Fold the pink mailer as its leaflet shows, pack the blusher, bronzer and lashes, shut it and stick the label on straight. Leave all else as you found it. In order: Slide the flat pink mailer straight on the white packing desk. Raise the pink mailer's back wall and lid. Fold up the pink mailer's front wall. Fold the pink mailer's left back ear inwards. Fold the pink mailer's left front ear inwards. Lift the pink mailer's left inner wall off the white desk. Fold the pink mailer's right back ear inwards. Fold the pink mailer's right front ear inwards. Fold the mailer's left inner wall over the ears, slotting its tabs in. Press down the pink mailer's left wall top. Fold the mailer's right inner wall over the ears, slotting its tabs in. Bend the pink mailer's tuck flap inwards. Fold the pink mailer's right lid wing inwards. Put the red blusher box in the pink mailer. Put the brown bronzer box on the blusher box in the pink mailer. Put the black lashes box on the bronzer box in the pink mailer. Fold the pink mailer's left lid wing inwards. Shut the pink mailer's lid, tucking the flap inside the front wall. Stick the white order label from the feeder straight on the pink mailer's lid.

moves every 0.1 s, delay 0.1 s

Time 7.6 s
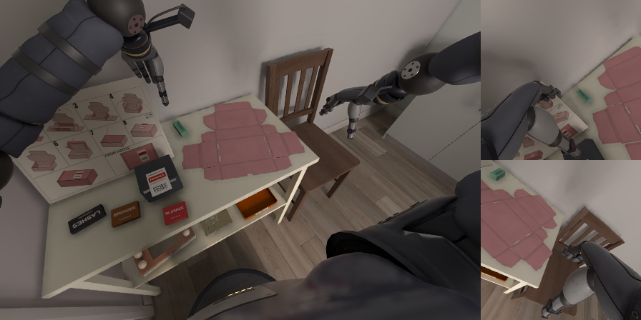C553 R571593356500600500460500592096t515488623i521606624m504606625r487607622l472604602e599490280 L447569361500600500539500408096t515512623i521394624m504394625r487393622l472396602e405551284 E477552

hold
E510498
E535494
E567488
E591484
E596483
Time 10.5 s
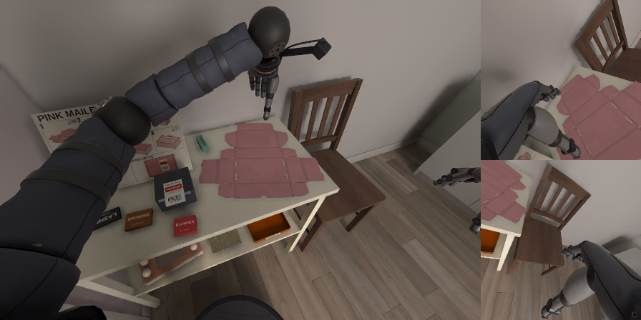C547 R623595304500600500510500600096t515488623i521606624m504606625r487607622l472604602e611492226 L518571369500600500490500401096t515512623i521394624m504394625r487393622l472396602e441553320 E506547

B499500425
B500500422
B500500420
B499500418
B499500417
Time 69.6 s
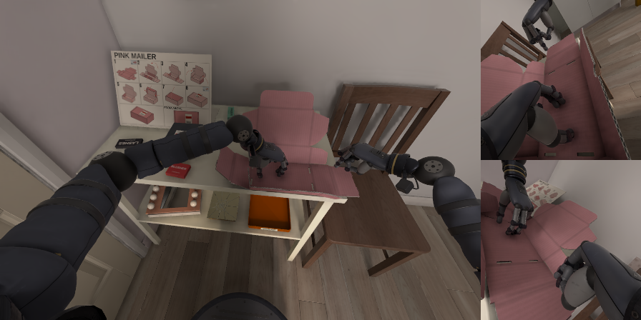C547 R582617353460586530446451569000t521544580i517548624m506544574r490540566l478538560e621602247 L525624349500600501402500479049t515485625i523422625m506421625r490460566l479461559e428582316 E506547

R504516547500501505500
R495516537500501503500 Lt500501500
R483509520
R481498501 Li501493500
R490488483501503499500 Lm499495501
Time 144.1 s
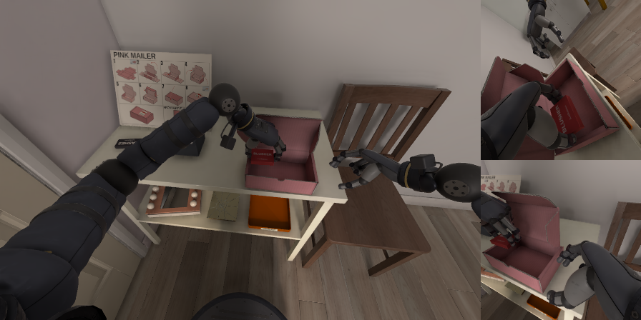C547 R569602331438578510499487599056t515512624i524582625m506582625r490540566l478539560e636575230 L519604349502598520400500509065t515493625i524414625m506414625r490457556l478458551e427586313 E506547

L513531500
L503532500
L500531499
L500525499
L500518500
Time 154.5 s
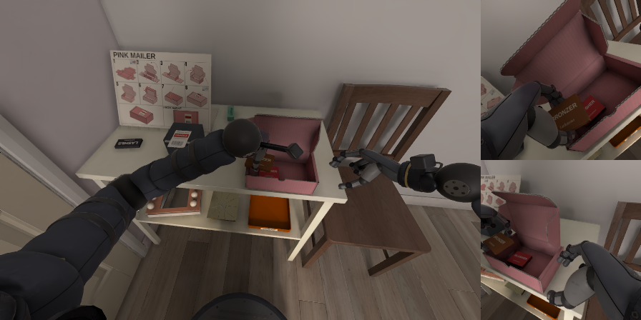C547 R568602331438578510500487599056t515512624i524582625m506582625r490540566l478539560e635575230 L513602345504599512469513406053t515488625i524420625m506420625r490457556l478458551e432595310 E506547

L525519508497494501500
L517524510496492501500
L508526509493491501500
L503525507491492501500
L501521504494494501500
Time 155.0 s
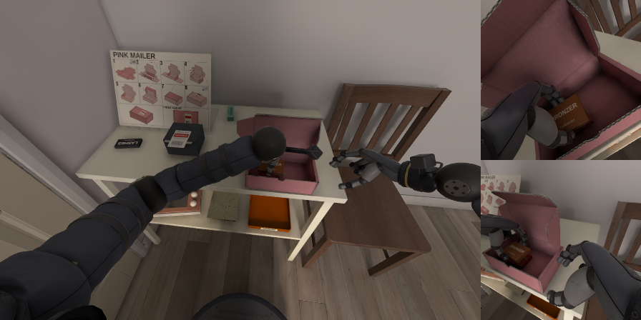C547 R569602331438578510500487599056t515512624i524582625m506582625r490540566l478539560e635575230 L524614349501600505481505402053t515488625i523420626m506420625r490457556l478458551e444597309 E506547

L501516501
L500509500
L499503500500500500500
hold
hold
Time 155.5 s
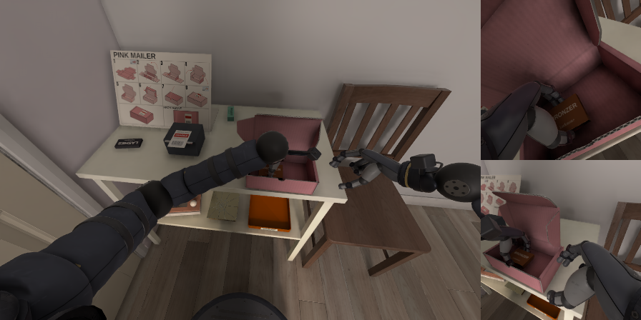C547 R569602331438578510499487599056t515512624i524582625m506582625r490540566l478539560e636575231 L524621350500600500487500401053t515488625i523420626m506420625r490457556l478458551e446599308 E506547

L500500500500500500500
hold
hold
hold
L500500500
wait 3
Lt500490499i500504500m500505499
Lt500497500i500501500m500501500
Lt500501500i500499500m500499500
Lt500502500i500498500m500498500
Lt500503500i500497500m500497500
Lt500503500i500496500m500496500
Lt500503500
Lt500501500i500498500r500502504l500501504
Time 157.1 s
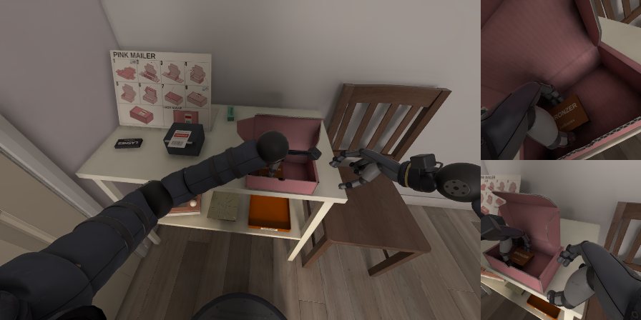C547 R569602331438578510500487599056t515512624i524582625m506582625r490540566l478539560e636575230 L524620350500600499487500401061t515492625i524416626m506416625r490457556l478458551e447599308 E506547

L500497500r500501504l500501503
L499486498503503500500r500502507l501502506
L497474495506506499500r500500504l501500503
L492469491508509498500r500499503l500500503
L485469489508510498500r500500502l500500502
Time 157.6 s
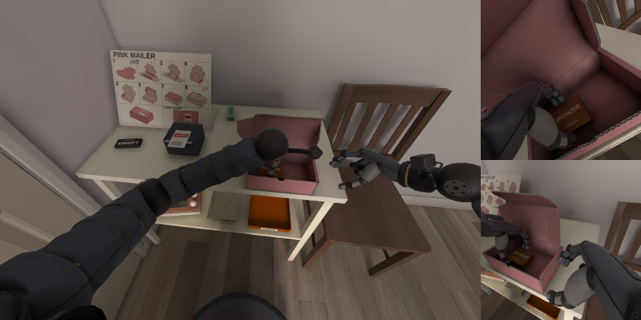C547 R568602331438578510499487599056t515512624i524582625m506582625r490540566l478539560e635575230 L524615349501600504482504402063t515493625i524415626m506414625r490459563l478460556e445598309 E506547

L470474492505508499500r500500502
L456481498501505500500e457494498
L447491507499503500500r500501501l501500501e450495493
L443497515498501500500e449496489
L442500518497499501500r500501501e452496486
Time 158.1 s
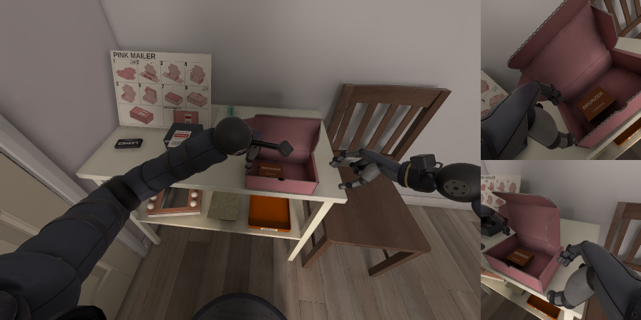C547 R569602331438578510499487599056t515512624i524582625m506582625r490540566l478539560e635575230 L505603348504599512470512405064t515493625i524415626m506414625r490459565l478460559e425595308 E506547

L443500519497497501500l500501501e456494484
L443499520498494500500e460492483
L443499521498492500500
L443499521498491500500
L443499521498491501500
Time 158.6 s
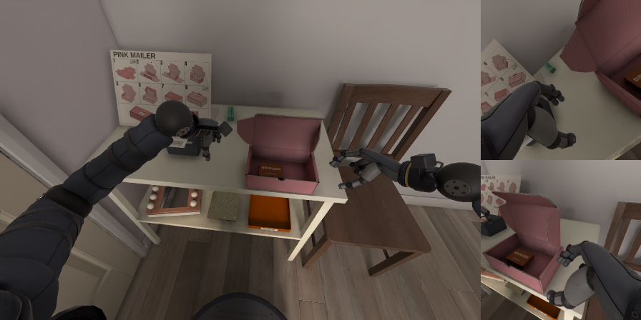C547 R569602331438578510499487599056t515512624i524582625m506582625r490540566l478539560e636575230 L473602358503600507478508403064t515493625i524415626m506414625r490460566l478461560e402592299 E506547

L444498521499492501500
L444498521499492500500
L443499521498491500500
L443499521498491500500
L444499521499492501500
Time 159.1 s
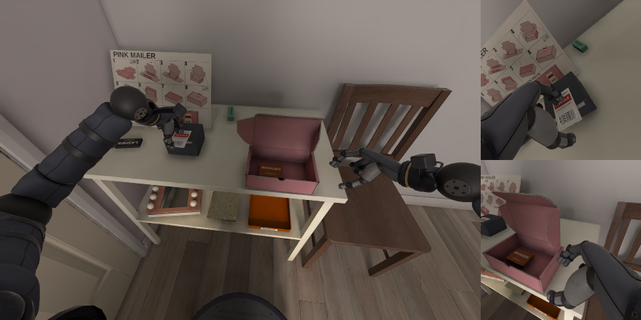C547 R569602331438578510500487599056t515512624i524582625m506582625r490540566l478539560e636575230 L442601370501600504494504400064t515493625i524415626m506414625r490460566l478461560e388586290 E506547

L444498521499492501500e488487493
L444498521499491500500
L444499521499491500500
L444503521498492501500
L446509520498492501500
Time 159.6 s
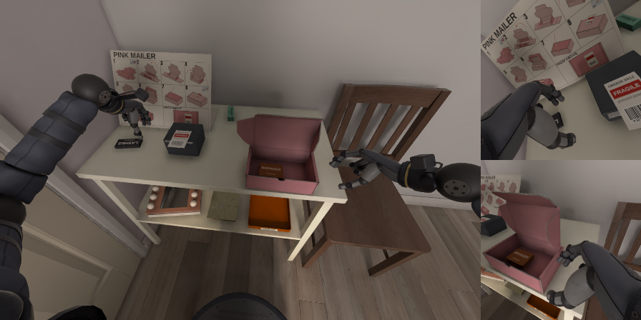C547 R569602331438578510500487599056t515512624i524582625m506582625r490540566l478539560e636575230 L410601381501600501510501400064t515493625i524415626m506414625r490460566l478461560e383581287 E506547

L453523518499492500500
L462533514500494501500
L479523507500497501500
L494508502
L501500500
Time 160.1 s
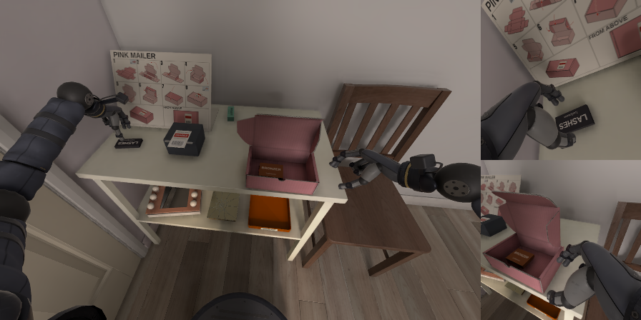C547 R569602331438578510500487599056t515512624i524582625m506582625r490540566l478539560e636575230 L388611389500600498521498402063t515493625i524415626m506414625r490460566l478461560e384581288 E506547

hold
hold
L499502500500501500500t500501500m500501500
L497510500500506500500t500496500i500503500m500503500
L494519500500511500500
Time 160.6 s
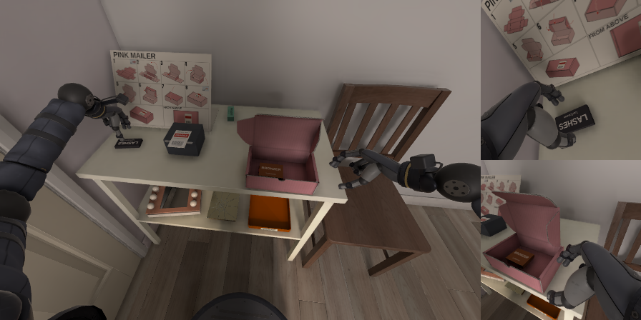C547 R569602331438578510499487599056t515512624i524582625m506582625r490540566l478539560e636575230 L388612389500600499521499402064t515493625i524415626m506414625r490460566l478461560e384581288 E506547

L494522501500510500500
L496521501501506500500m500503500l501500499
L499519500501503499500t500494499i500504499m500505499r500500498l501499498
L500517499500501500500t500499500i500501500m500501500r501500500l500499500
L500510500t500501500i500499500m500498500r500500501l500500501
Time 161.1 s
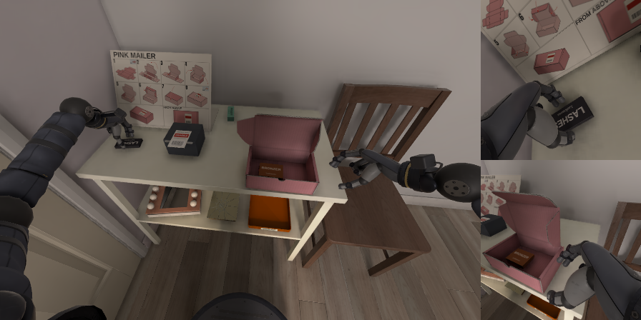C547 R569602331438578510500487599056t515512624i524582625m506582625r490540566l478539560e636575230 L385623389500600499507499400054t515488625i524418625m506420625r490460565l479461559e384584287 E506547

Lr500500501
Lm500497500
L500503500i500497500
Lt500496500i500503500m500503500
Lt500495500i500505500m500504500
Lt500495500m500504500
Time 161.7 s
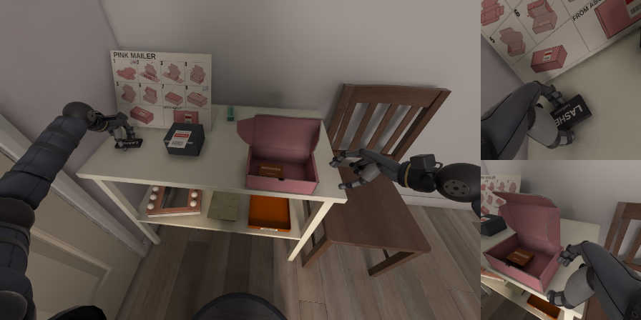C547 R569602331438578510500487599056t515512624i524582625m506582625r490540566l478539560e635575231 L385625390500600500507500400054t515488625i523420625m506418625r490460566l479461560e384585287 E506547

Lt500495500i500505500m500504500
Li500505500m500504500
Lt500495500i500505500m500504500
Li500505500m500504500
Lt500500499i500505500m500499500
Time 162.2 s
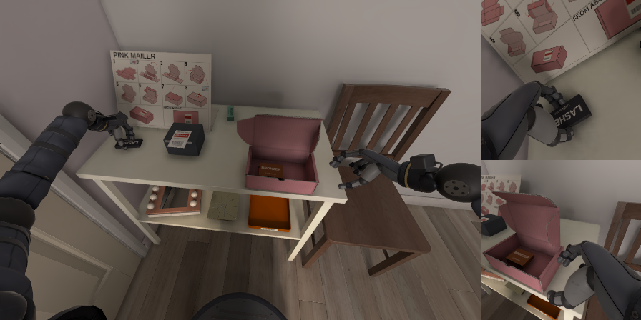C547 R569602331438578510500487599056t515512624i524582625m506582625r490540566l478539560e635575230 L385625390500600500507500400043t515483625i524424625m506425625r490460566l479461560e384585287 E506547

Lt500497499i500501500m500501500
Lt501491498i500503499m500503499r500500499l500500498
Lt501486498i499505499m500506499r500500497l501500497
Lt501486498i499507499
L501500499m500507498r500500497l501499497
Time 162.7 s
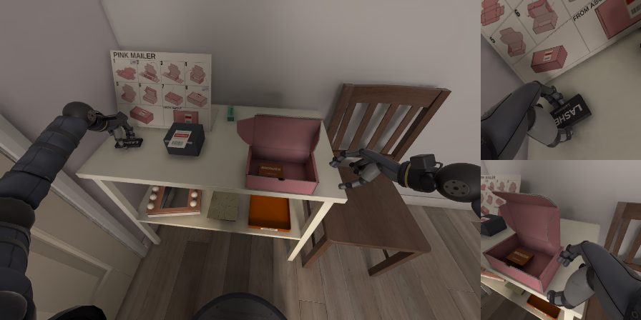C547 R569602331438578510500487599056t515512624i524582625m506582625r490540566l478539560e635575230 L385625390500600500507500400041t515480624i524425625m506425625r490460564l479461558e384585287 E506547

L503485498t500488498r500500497
L506466498499501500500r500500497l500500498
L512451496500502500500r500500497l500500498e494483503
L520449493501502500500e494484502
L533462488501503499500t501488498r500499497l500499498e495491499
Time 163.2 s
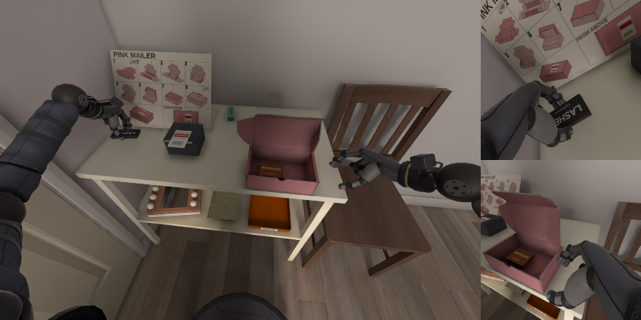C547 R569602331438578510499487599056t515512624i524582625m506582625r490540566l478539560e636575230 L389609388499600500505500400040t515480624i524425625m506425625r490460560l479460554e383581287 E506547

L545478483501504499500
L552492481501506500500
L554499480501506500500r499499499l500499498
L555502480501506499500
L556502480501506499500
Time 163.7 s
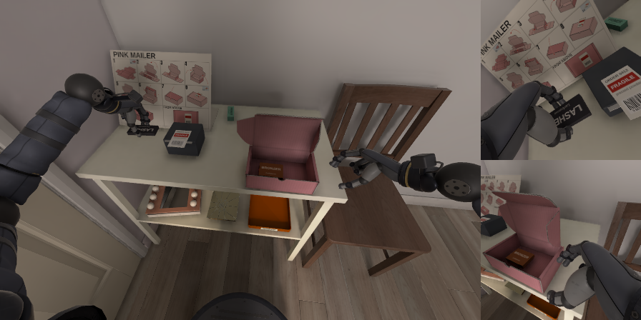C547 R569602331438578510499487599056t515512624i524582625m506582625r490540566l478539560e636575230 L416601379500600502496502400040t515480624i524425625m506425625r490459557l478459552e381580286 E506547

L556502480501506499500r500499499
L555501480501506500500
L555501480501506500500
L555501480501506499500
L555501480501506499500
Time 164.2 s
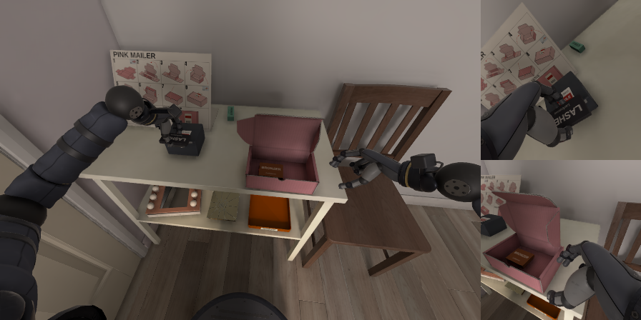C547 R569602331438578510499487599056t515512624i524582625m506582625r490540566l478539560e636575230 L446601368501600505485505401040t515480624i524425625m506425625r490458556l478459551e387586290 E506547

L555501480502506500500
L556501480502506500500e527508517
L556501480501505499500e530507518
L555502480501505499500
L555501480501505500500
